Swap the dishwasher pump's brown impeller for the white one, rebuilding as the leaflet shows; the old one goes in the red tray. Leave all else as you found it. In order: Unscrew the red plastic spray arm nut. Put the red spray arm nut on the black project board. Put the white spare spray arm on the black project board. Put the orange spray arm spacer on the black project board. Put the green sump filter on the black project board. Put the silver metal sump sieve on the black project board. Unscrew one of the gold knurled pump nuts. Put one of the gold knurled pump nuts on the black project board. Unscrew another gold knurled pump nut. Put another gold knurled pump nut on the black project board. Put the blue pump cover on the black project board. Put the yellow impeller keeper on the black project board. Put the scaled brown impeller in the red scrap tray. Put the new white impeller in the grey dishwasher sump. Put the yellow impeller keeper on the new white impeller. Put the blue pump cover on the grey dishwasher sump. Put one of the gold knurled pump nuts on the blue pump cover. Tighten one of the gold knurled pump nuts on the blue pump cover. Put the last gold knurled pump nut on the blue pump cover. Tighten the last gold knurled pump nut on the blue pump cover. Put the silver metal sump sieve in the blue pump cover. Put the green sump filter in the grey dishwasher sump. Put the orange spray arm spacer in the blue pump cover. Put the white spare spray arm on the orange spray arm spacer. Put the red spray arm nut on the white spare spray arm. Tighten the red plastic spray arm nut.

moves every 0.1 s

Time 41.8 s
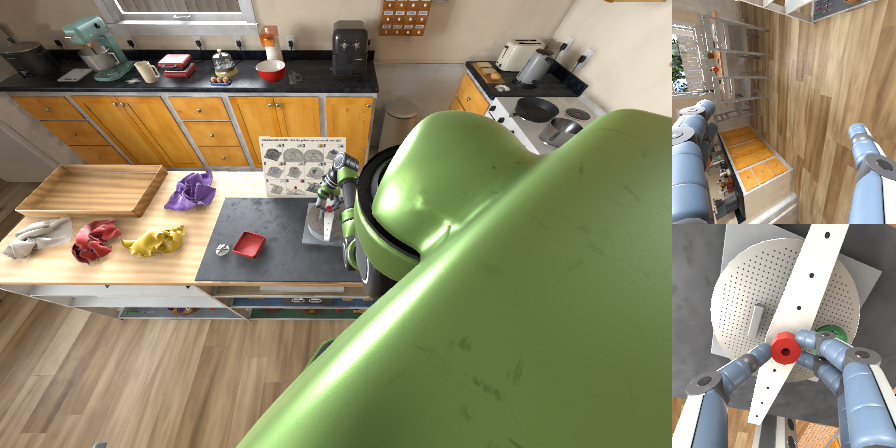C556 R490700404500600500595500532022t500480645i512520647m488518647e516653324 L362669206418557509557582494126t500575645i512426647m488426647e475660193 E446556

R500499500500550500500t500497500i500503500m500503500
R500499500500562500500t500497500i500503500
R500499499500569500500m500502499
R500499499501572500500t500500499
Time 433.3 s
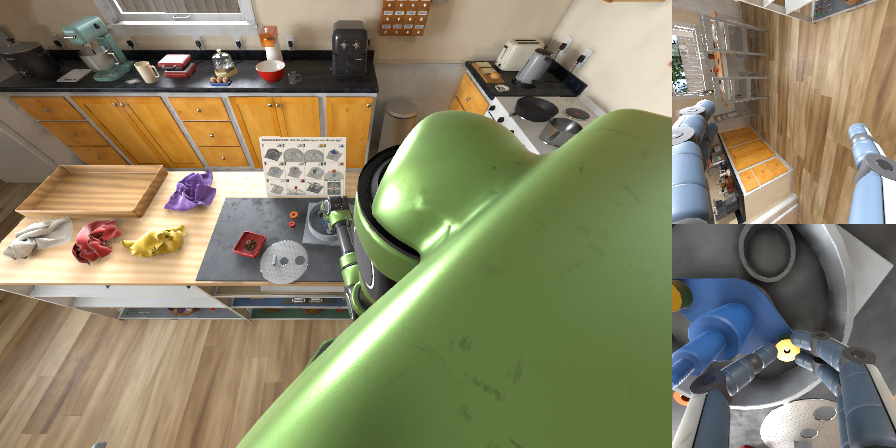C556 R490718391500600500548500412014t500485644i512515646m488517647e519662292 L362669206418557509557582494126t500575645i512426647m488426647e474661193 E446556

Rt500511496i500491497m500483493
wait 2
Rt500506498i500495498m500492497
R499498499t500501500i500500499m500500501
Rt500499500i500502500m500502500
Rt500497500i500502500m500502500
Rt500496500i500503500m500503499
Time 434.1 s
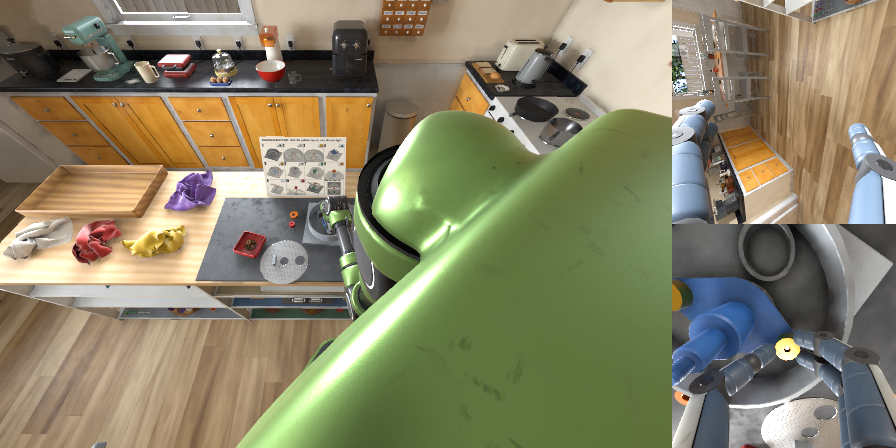C556 R490718391500600500548500412018t500483644i512518646m488519647e519662292 L362669206418557509557582494126t500575645i512426647m488426647e474661193 E446556

Rm500503500
hold
Ri500501500
Rm500501500
hold
R501493500
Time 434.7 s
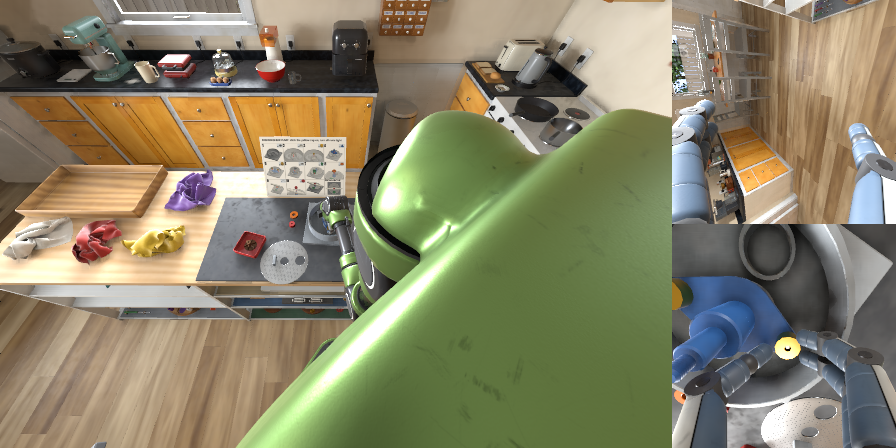C556 R490718391500600500548500412024t500480644i512521646m488522647e519662292 L362669206418557509557582494126t500575645i512426647m488426647e474661193 E446556

R501484499
R500474499t500499500i500501500
R498466497500498499500t500498501
R490467492499493499500t500497501i500502501
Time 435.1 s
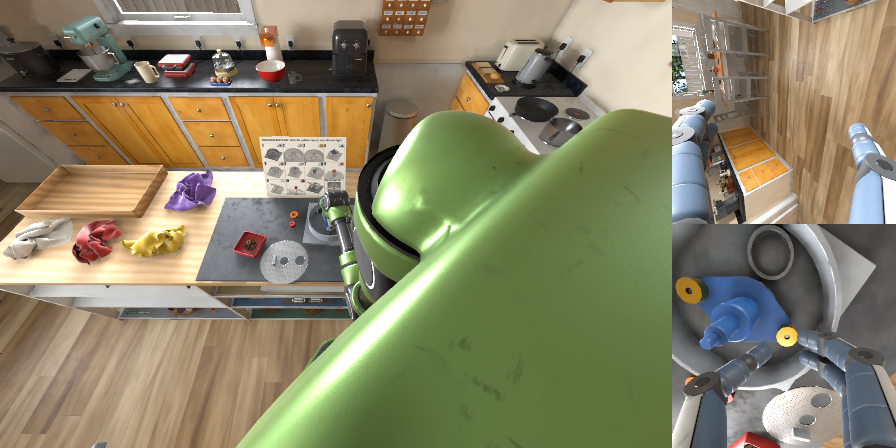C556 R490711391500600500548500413025t500479645i512521646m488523647e519662292 L362669206418557509557582494126t500575645i512426647m488426647e474661193 E446556

R478475485498487499500t500497501
R466486478497481498500
R459495474497478498500
R456500472496476497500
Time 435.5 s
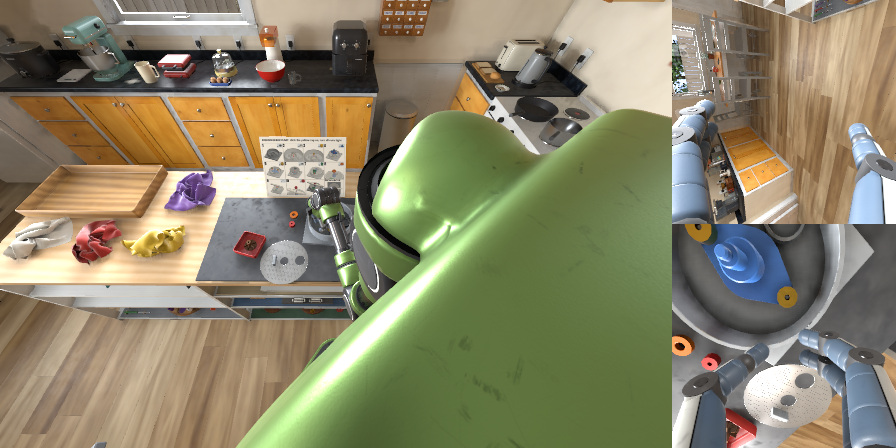C556 R479705385503600498566496425029t500476645i512523647m488523647e518662293 L362669206418557509557582494126t500575645i512426647m488426647e474661193 E446556

R455503471496476497500
R455504471496475497500
R455505471497475497500
R455506471497475497500
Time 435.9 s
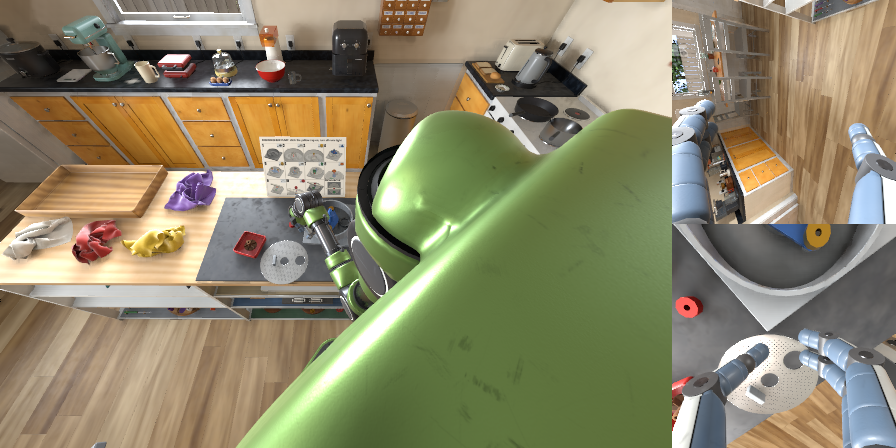C556 R464706375509600495584490446029t500476645i512523647m488523647e516662294 L362669206418557509557582494126t500575645i512426647m488426647e475661193 E446556

R455506471498476497500
R455507471498476497500
R455507470498476497500
R455509471498476496500
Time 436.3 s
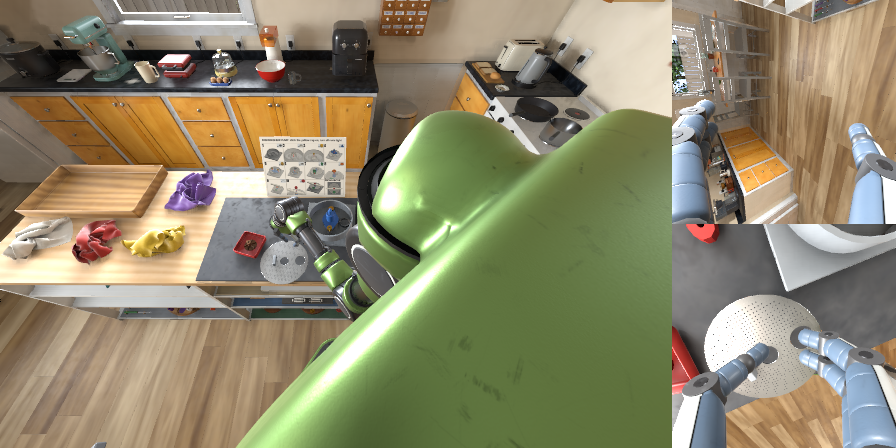C556 R449709366514599497595485472029t500476645i512523647m488523647e512661296 L362669206418557509557582494126t500575645i512426647m488426647e475661193 E446556

R455509471498475496500
R457512472499476496500
R459514474499477497500
R467517478500481497500
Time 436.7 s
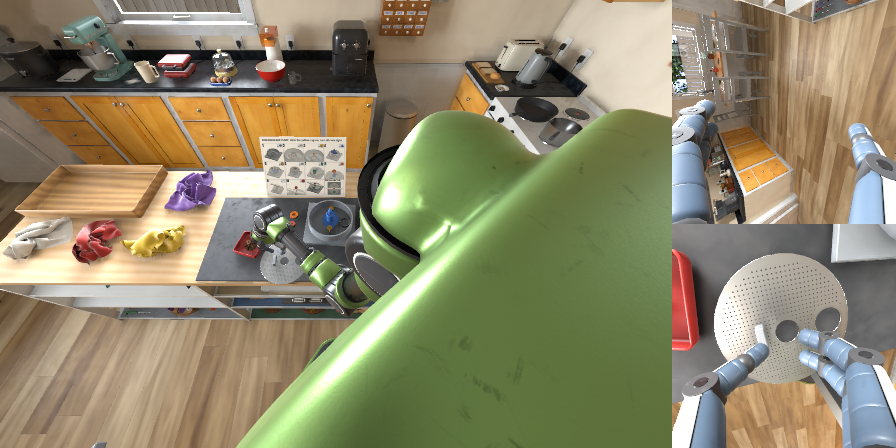C556 R436713358519598499598481495029t500476645i512523647m488523647e506660299 L362669206418557509557582494126t500575645i512426647m488426647e475660193 E446556

R479519485500486498500
R490517492
R497511497
hold
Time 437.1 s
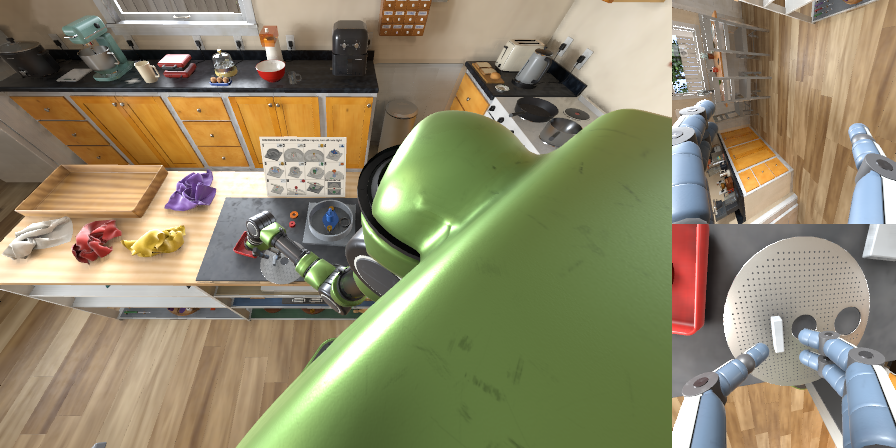C556 R431719355522598502597478507029t500476645i512523647m488523647e503659300 L362669206418557509557582494126t500575645i512426647m488426647e475660193 E446556

hold
hold
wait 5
R501505500t500502499i500498499m500498499
R501512499500501501500t500507498i500493498m500494498
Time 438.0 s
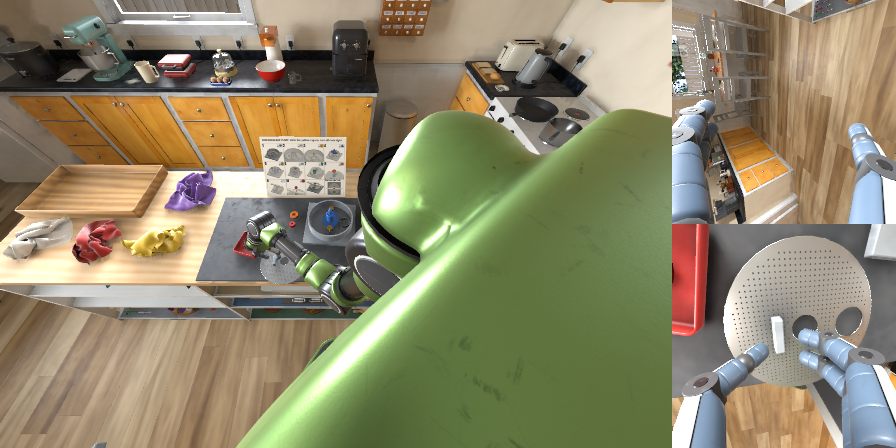C556 R431719355521598502597479507028t500477645i512522647m488522647e503659300 L362669206418557509557582494126t500575645i512426647m488426647e475660193 E446556

R501518499t500502499i500497499m500498499
R501521499t500507498i500494499m500494499
R501519500t500499501i500501501m500500501
R501514500500500500500t500503500i500498500m500498500
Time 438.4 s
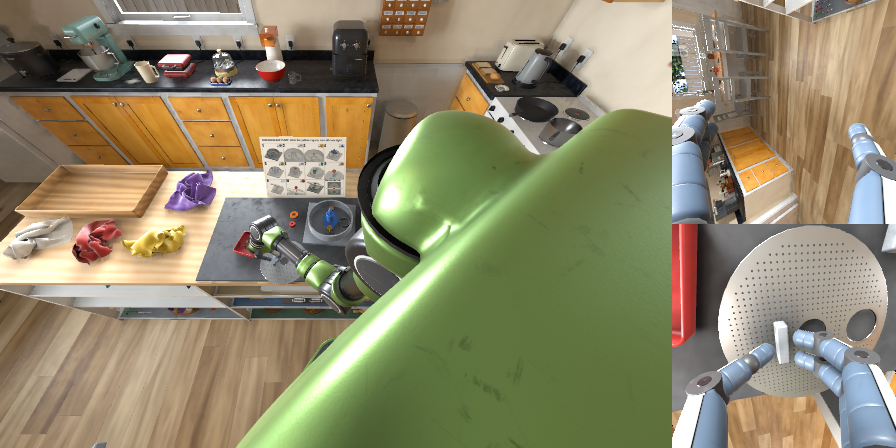C556 R431725355521598502598479506017t500483644i512517646m488517646e503659300 L362669206418557509557582494126t500575645i512426647m488426647e475660193 E446556

R501508499t500497502i500502501m500502501
hold
hold
hold
Rt500504500i500496500m500496500
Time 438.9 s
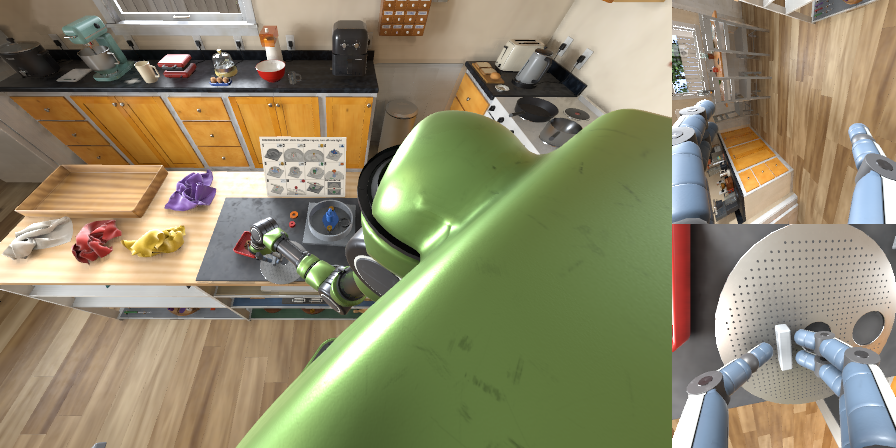C556 R431727355521598501598479506021t500480645i512519647m488519646e502659300 L362669206418557509557582494126t500575645i512426647m488426647e475660193 E446556

Rt500505500i500495500
Rt500505500i500495500m500495500
Rt500505500i500495500m500495500
Rt500505500i500495500m500495500
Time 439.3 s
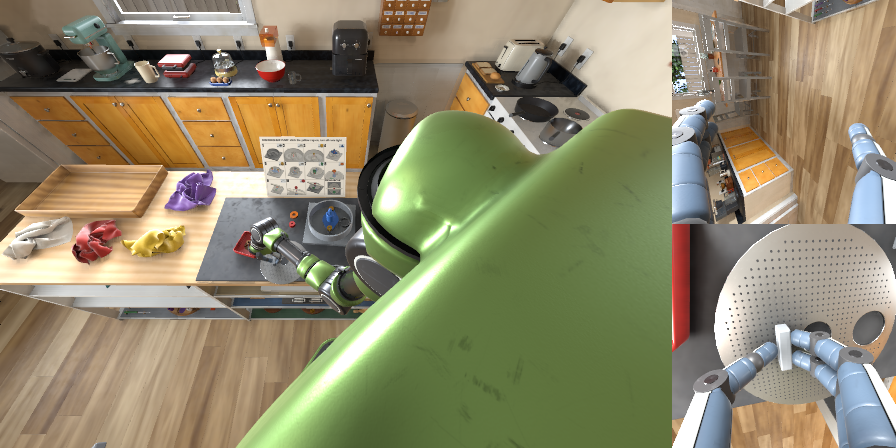C556 R431728355521598501598479506011t500486646i512514647m488514647e502659300 L362669206418557509557582494126t500575645i512426647m488426647e475660193 E446556

Rt500505500i500499500m500495500
Rt500508496i500493497m500494497
Rt500516492i500487494m500488494
Rt500522487i500481491m500483491
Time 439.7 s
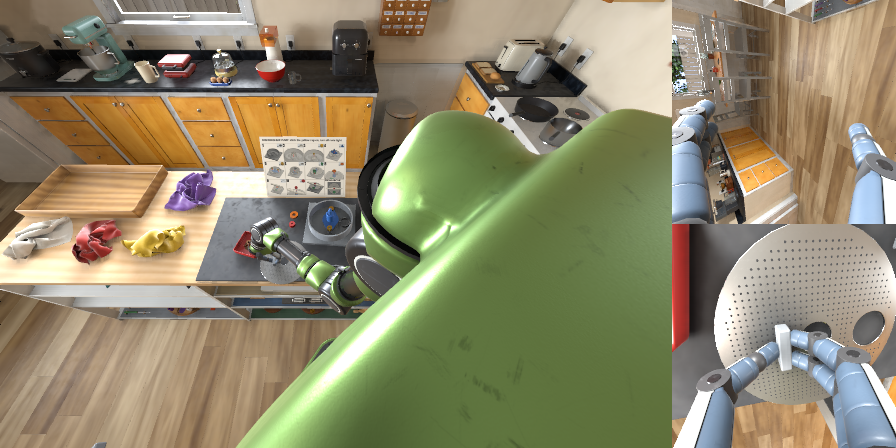C556 R431728355521598501598479506006t500489645i512513646m488512646e502659300 L362669206418557509557582494126t500575645i512426647m488426647e475660193 E446556

Rm500483492
Rt500521489m500483492
hold
R501497500t500520490
R501491500
R501483500
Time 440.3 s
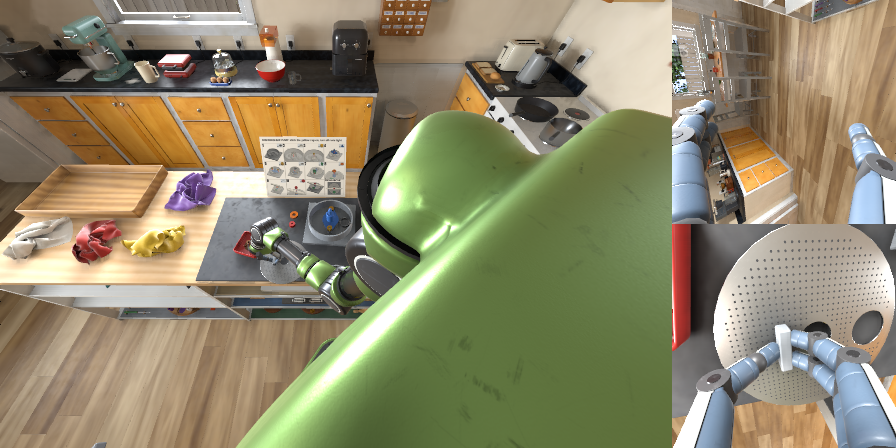C556 R431726355521598501598479506006t500489644i512513646m488512646e503659300 L362669206418557509557582494126t500575645i512426647m488426647e475660193 E446556

R503468502500501500500
R506456506
R515448515500502500500
R526449525500503500500
